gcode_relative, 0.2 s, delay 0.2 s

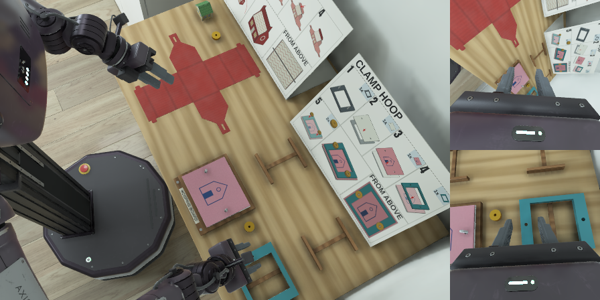R 487 -325 59, 61 20 -77, 30 -95 -1, 47. L 331 101 248, 63 -19 -76, 72 -23 65, 39. Base. Camera 381 -424 1134, 8 34 -94, 99 -16 2

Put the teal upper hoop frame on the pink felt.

T1 G91 G1 X-0.3 Y0.1 Z-0.4 A0.0 B0.0 C0.0 S50.3
